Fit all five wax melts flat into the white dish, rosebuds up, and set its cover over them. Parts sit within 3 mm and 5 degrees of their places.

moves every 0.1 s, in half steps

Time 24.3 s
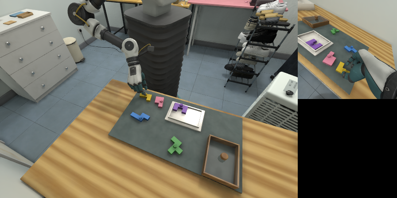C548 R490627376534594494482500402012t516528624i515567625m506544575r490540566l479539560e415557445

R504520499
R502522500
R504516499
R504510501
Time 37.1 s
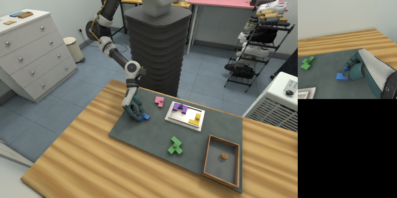C548 R484632339548573451429500430003t516533625i516558626m506544572r490540564l479539558e430575439

R502494502t500507498i501491497m500500497r500500497l501501498
R502488502t500505499i501495499m500500497r500500497l500500498
R502478502m500500497l500501498
R502468500m500500497r500501498
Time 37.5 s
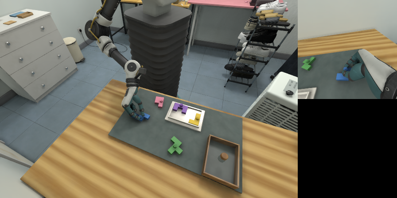C548 R484630339548573451429500430004t516532625i516558626m506544569r490540561l479540555e429574438

R502466500
R504468499
R504478501
R504488501
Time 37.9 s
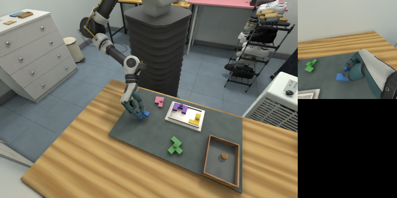C548 R484625339548573451429500430004t516532625i516558626m506544567r490541560l479540554e426570436

hold
hold
hold
R514492499
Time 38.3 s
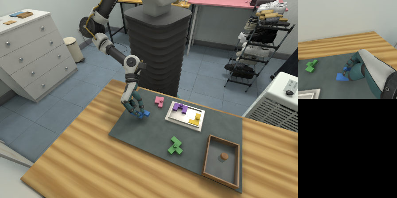C548 R485625339548573451428500430004t516532625i516558626m506544567r490541560l479540554e426570436

R532488497500498500500
R564484494500496500500
R590486490500494502500
R614490489502494502500
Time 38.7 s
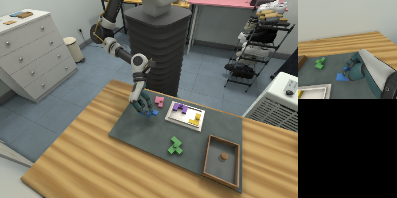C548 R494623339549573452430500429004t516532625i516558626m506544567r490541560l479540554e435579438

R627496489502494500500
R631502490502492500500
R630508488502492500500
R623512490502492500500
